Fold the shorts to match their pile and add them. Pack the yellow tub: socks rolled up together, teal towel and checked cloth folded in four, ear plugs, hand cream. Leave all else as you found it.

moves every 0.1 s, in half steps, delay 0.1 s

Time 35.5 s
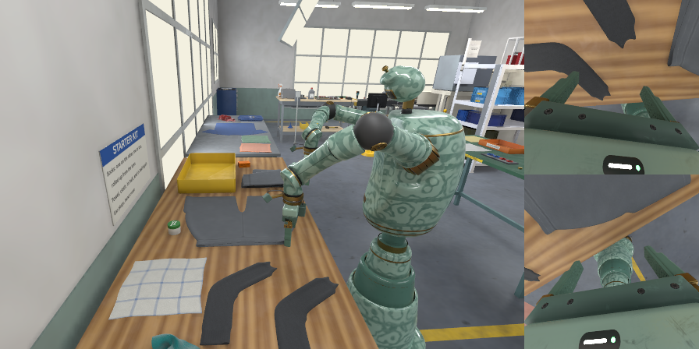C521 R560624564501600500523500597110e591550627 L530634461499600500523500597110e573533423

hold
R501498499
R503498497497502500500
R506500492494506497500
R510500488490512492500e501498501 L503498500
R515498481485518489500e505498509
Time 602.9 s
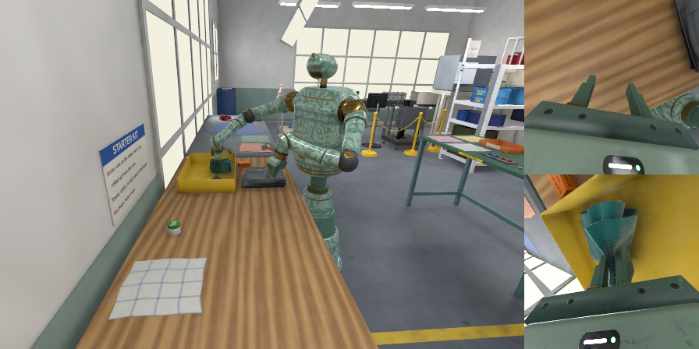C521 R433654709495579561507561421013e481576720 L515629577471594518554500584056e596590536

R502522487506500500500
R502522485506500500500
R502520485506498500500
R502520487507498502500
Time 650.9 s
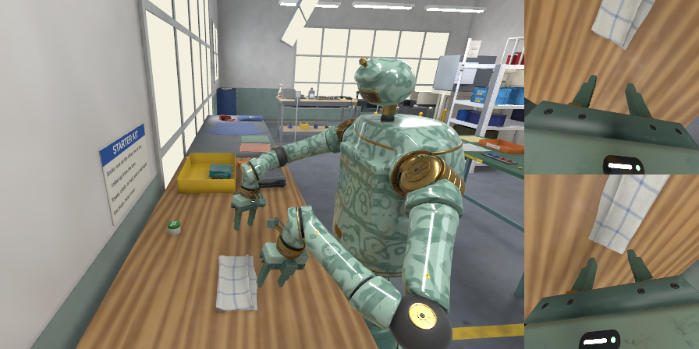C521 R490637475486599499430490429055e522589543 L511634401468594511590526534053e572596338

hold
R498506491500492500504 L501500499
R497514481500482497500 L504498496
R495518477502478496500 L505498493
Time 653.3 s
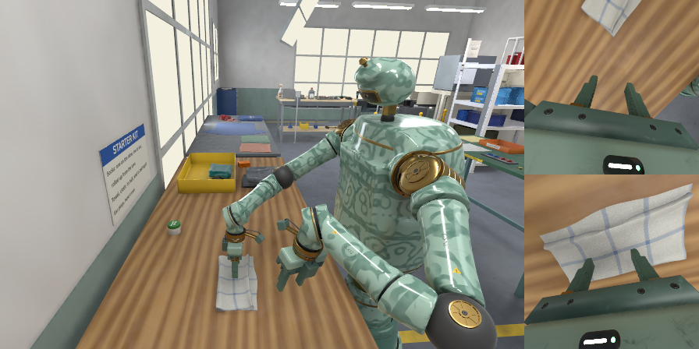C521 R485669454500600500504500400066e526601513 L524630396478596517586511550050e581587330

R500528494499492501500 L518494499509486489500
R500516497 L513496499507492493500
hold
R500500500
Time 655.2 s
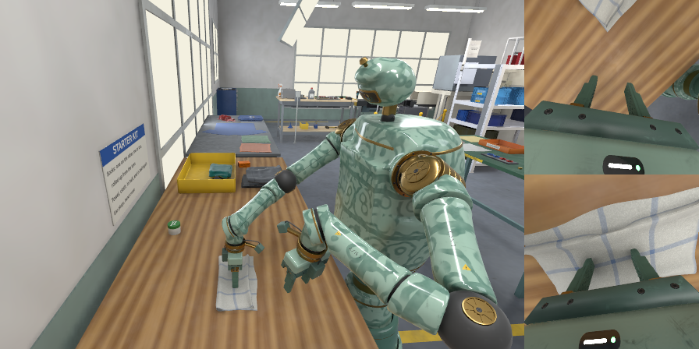C521 R485677453500600500509500400066e528603508 L528629396484596522582500558050e583584329

R500504500499500501494
R500506500
hold
hold
hold
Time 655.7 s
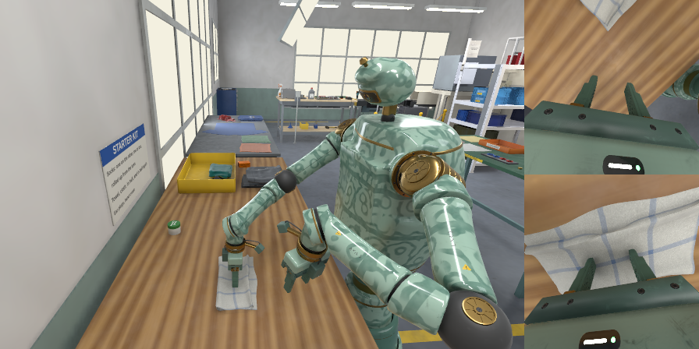C521 R484677453499600500509500400060e528603508 L528629396484596522582500558050e583584329

R501504501
hold
R500506500499500499500
hold
hold
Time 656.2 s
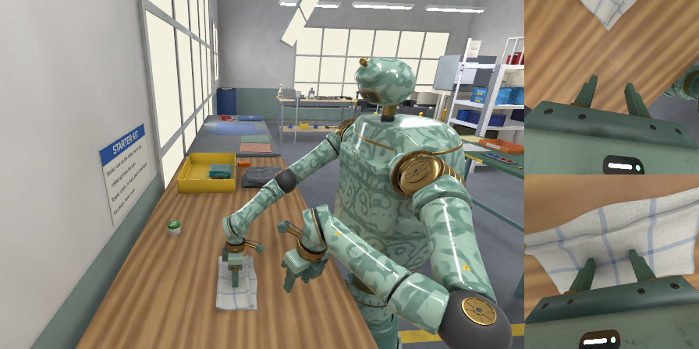C521 R484677453500600500509500400060e528603508 L528629396484596522582500558050e583584329

hold
R501504501
hold
hold
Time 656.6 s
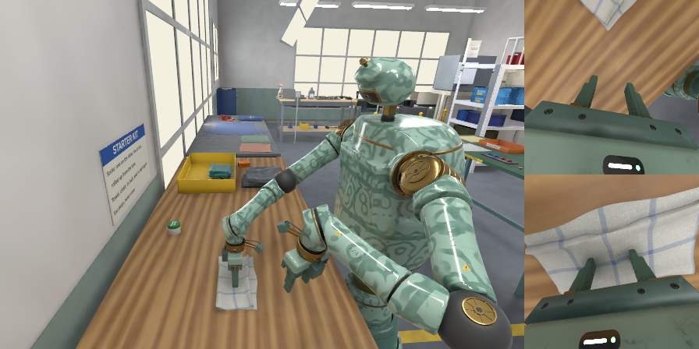C521 R485677453500600500509500400060e528603508 L528629396484596522582500558050e583584329

R500506500
hold
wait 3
R501504501
hold
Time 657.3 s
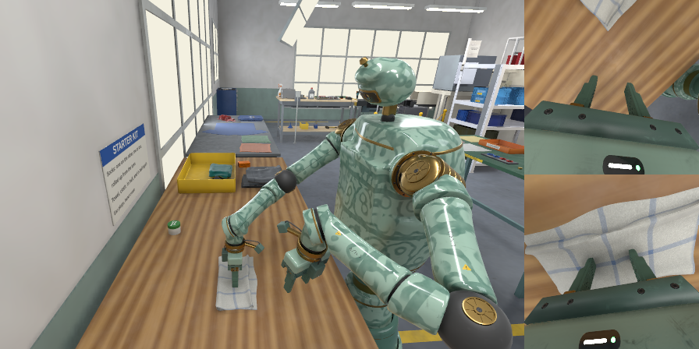C521 R484677453500600500509500400060e528603508 L528629396484596522582500558050e583584329

hold
R500506500
hold
hold
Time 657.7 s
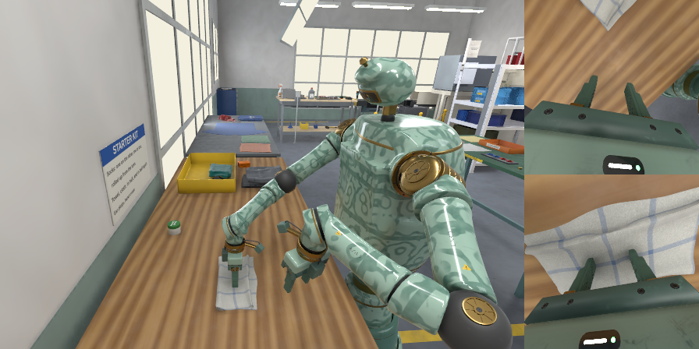C521 R484677453500600500509500400060e528603508 L528629396484596522582500558050e583584329

hold
hold
R501504501
hold
R500506500
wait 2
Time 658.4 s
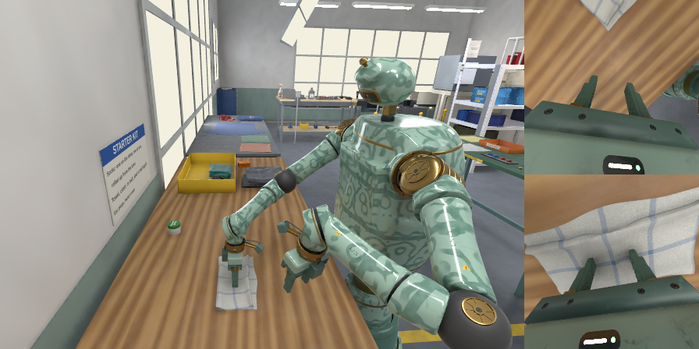C521 R484677453500600500509500400060e528603508 L528629396484596522582500558050e583584329

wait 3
R501504501
hold
R500506500
hold
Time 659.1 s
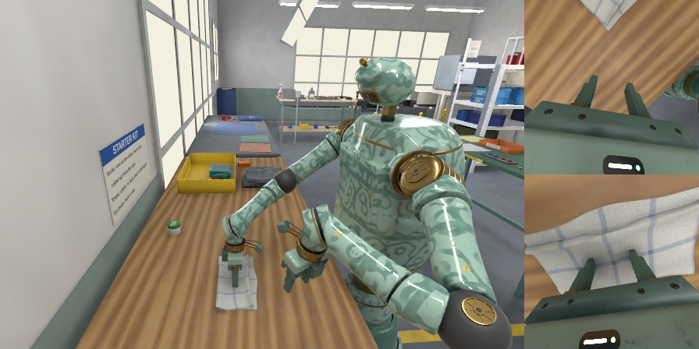C521 R484677453500600500509500400060e528603508 L528629396484596522582500558050e583584329

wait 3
R501504501
hold
hold
R500506500
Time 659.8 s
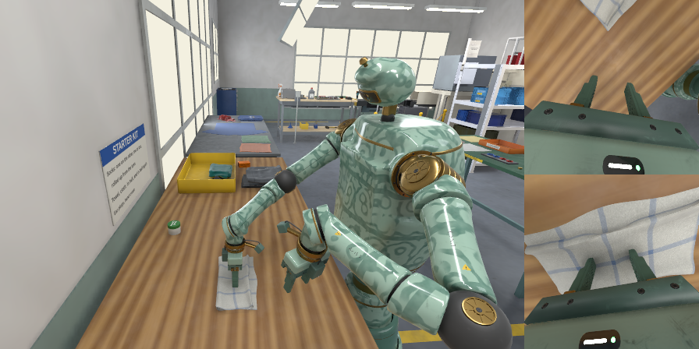C521 R484677453500600500509500400060e528603508 L528629396484596522582500558050e583584329

hold
hold
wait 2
R501504501499500501494
hold
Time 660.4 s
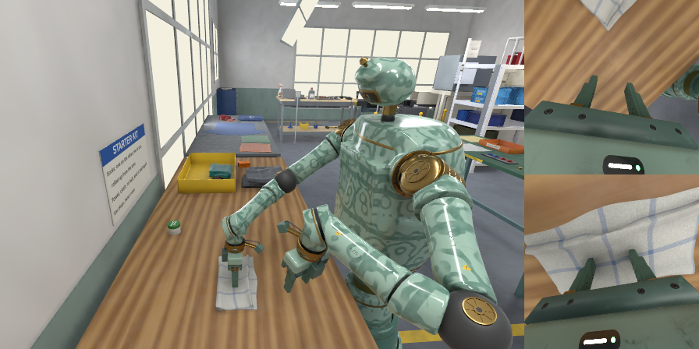C521 R484677453500600500509500400060e528603508 L528629396484596522582500558050e583584329

R500506500499500499497
hold
R501506499497500500496
hold
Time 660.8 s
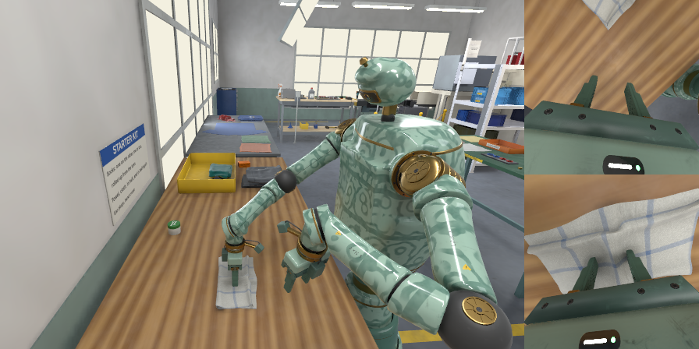C521 R484677453500600500509500400052e528603508 L528629396484596522582500558050e583584329

hold
R501504499500500500500
R501504499500500500494
hold
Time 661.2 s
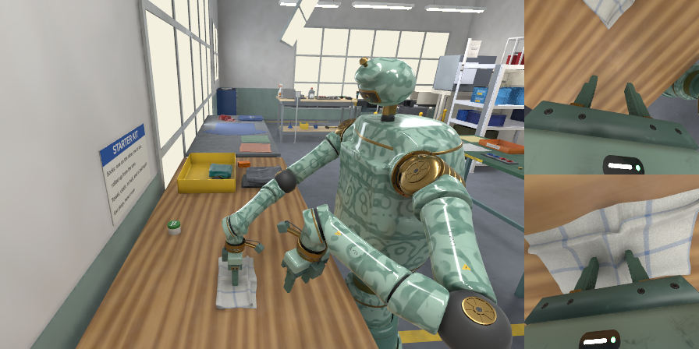C521 R484677453500600500509500400048e528603508 L528629396484596522582500558050e583584329

R501506501
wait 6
R501504501
hold
hold
R501506501
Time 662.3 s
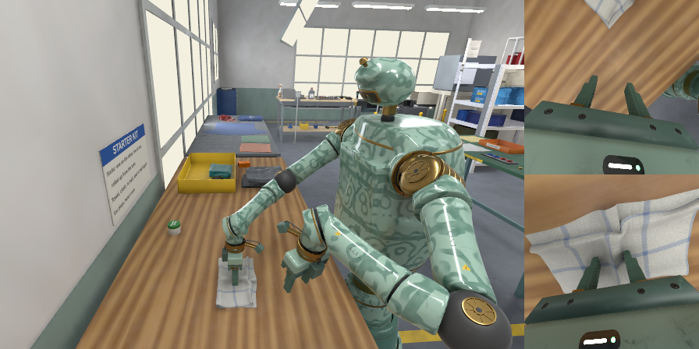C521 R484677453500600500509500400042e528603508 L528629396484596522582500558050e583584329

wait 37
R501504501499500499494
hold
R500506500
R501506499
R501506499499500501497
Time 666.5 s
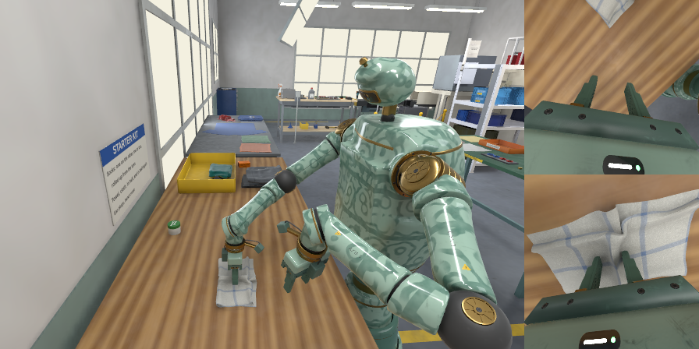C521 R484677453500600500509500400036e528603508 L528629396484596522582500558050e583584329

hold
R503504500499500499496
hold
R500506500
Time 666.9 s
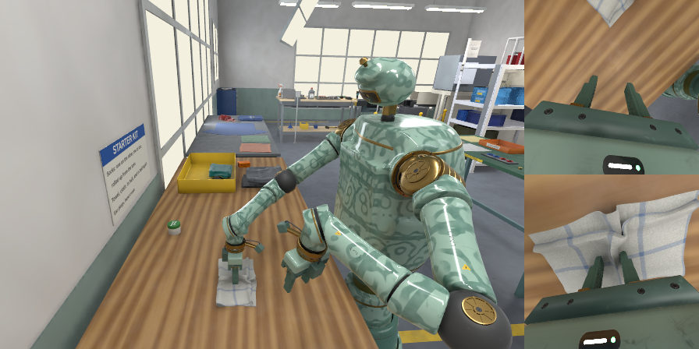C521 R485677453500600500509500400030e528603508 L528629396484596522582500558050e583584329

hold
R501506499499500501494
R501504499
hold
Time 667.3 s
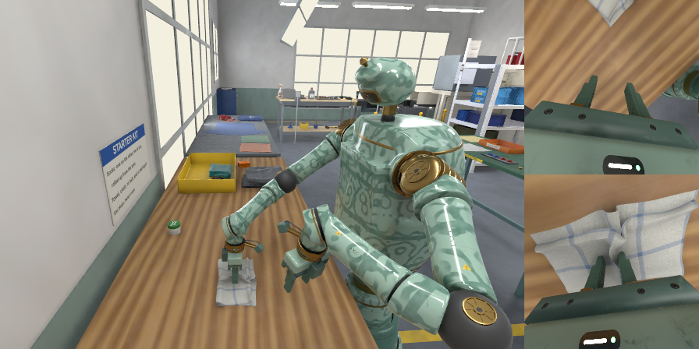C521 R484677453500600500509500400025e528603508 L528629396484596522582500558050e583584329

R503506500499500499497
hold
hold
R500506500500500500496
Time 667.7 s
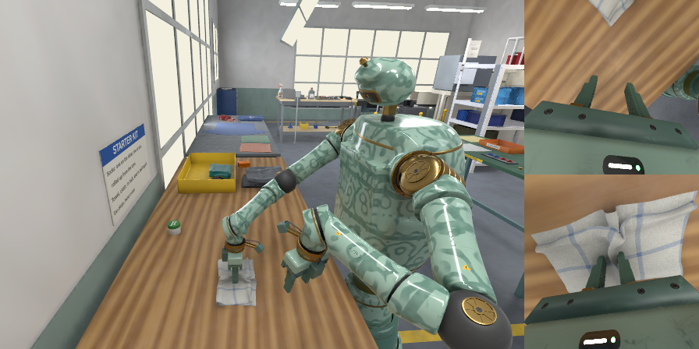C521 R484677453500600500509500400022e528603508 L528629396484596522582500558050e583584329

hold
hold
R503504500
R503504500499500499493
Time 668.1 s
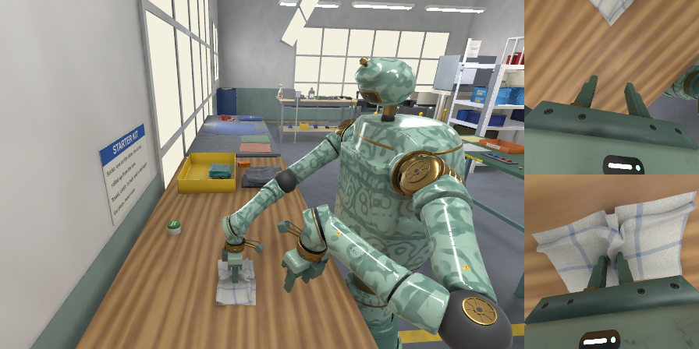C521 R484677453500600500509500400018e528603508 L528629396484596522582500558050e583584329

hold
R500506500
hold
R500506500500500500496
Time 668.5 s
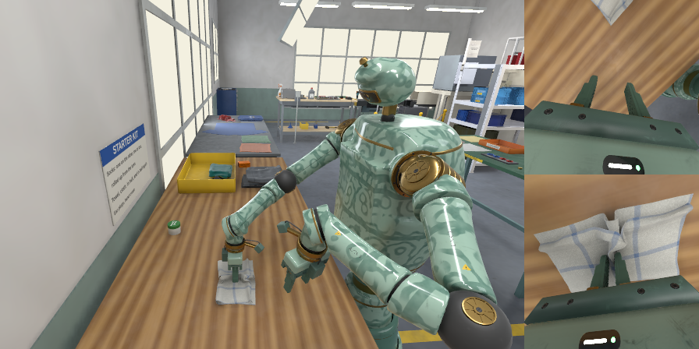C521 R484677453500600500509500400012e528603508 L528629396484596522582500558050e583584329

hold
hold
R503504500
hold
R500506500
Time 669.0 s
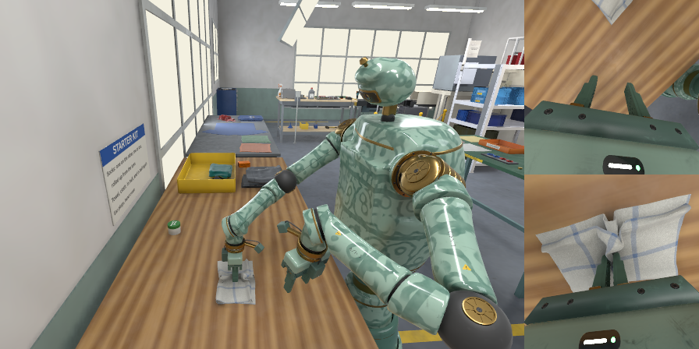C521 R485677453500600500509500400007e528603508 L528629396484596522582500558050e583584329

hold
hold
hold
hold
R501504501
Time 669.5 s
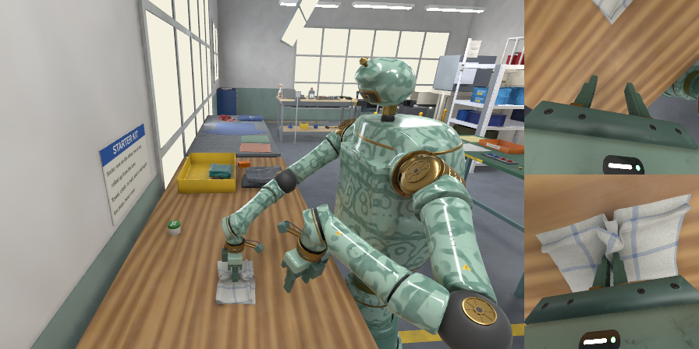C521 R484677453500600500509500400007e528603508 L528629396484596522582500558050e583584329

hold
hold
R501506501
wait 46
R501494501
R501484501
R500474500500500500495
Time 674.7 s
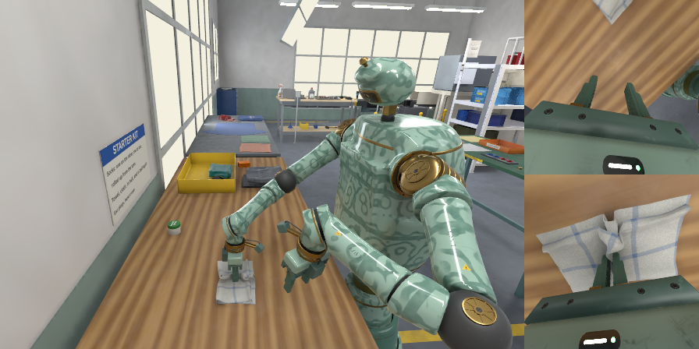C521 R485677453500600500509500400006e528603508 L528629396484596522582500558050e583584329

R500470500
R500470500
R501470499
R501468501
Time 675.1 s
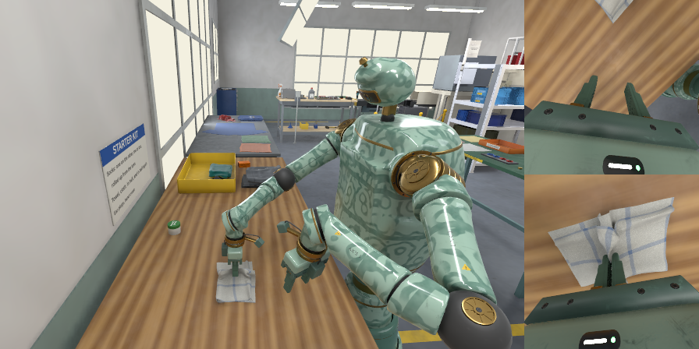C521 R484671453500600500509500400004e527602510 L528629396484596522582500558050e583584329

R501470501500500500500
R501472501
R501476499
R500486500
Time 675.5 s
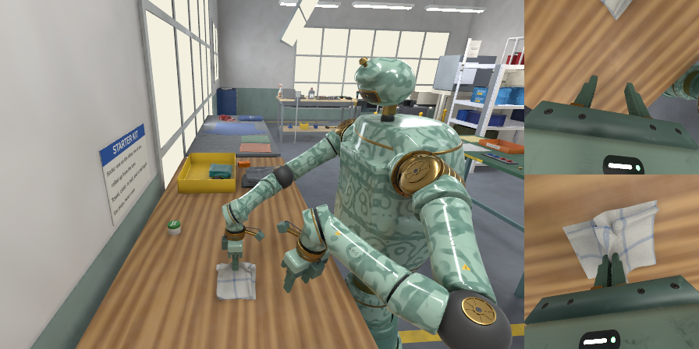C521 R485664453500600500509500400004e525600513 L528629396484596522582500558050e583584329

hold
hold
hold
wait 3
R503482500
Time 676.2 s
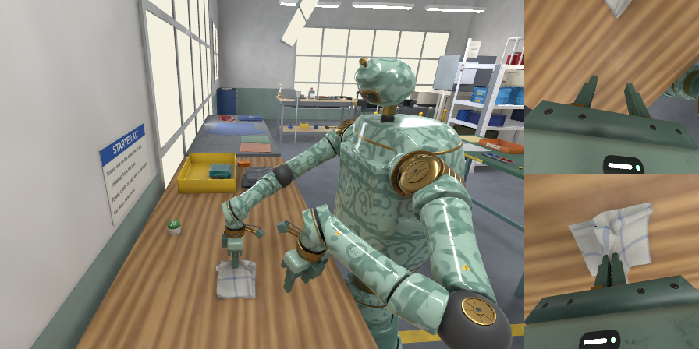C521 R484663453500600500509500400004e525600513 L528629396484596522582500558050e583584329

R503464500
R500456500
R500458500
R501458501
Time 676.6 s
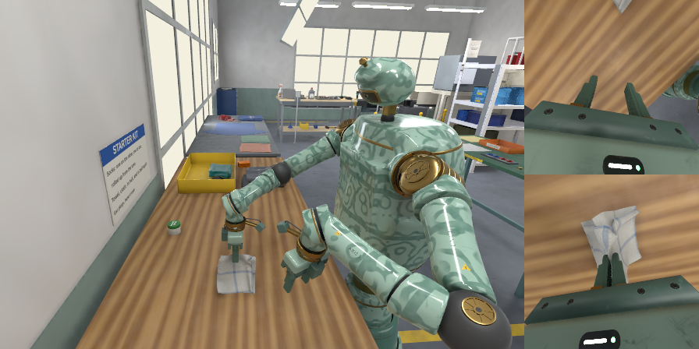C521 R485655453500600500509500400004e523597515 L528629396484596522582500558050e583584329

R501458501
R501456504
R502452509
R504452513
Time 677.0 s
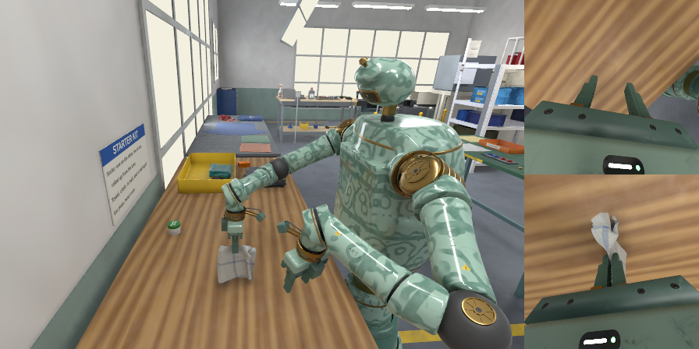C521 R485646454500600500509500400004e521594516 L528629396484596522582500558050e583584329

R504454516
R505460517
R505466520
R505476523500502500500
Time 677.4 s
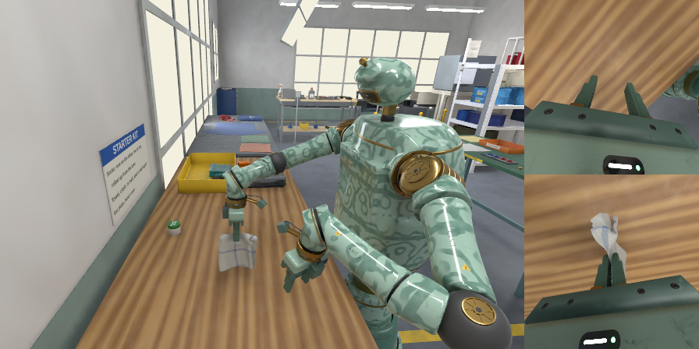C521 R485637457500600500509500400004e519589521 L528629396484596522582500558050e583584329

R505482523500504500500
R505486526501504499500
R504486529501504499500
R506486533500504500500
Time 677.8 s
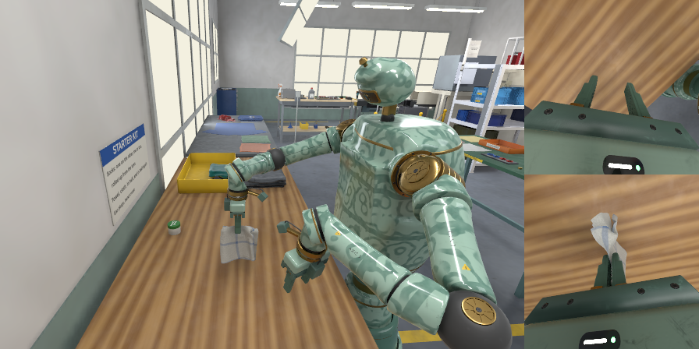C521 R486633462500600500507500400004e518586526 L528629396484596522582500558050e583584329

R505486536500504500500
R507486540500506500500
R508488541
R508488544501504499500
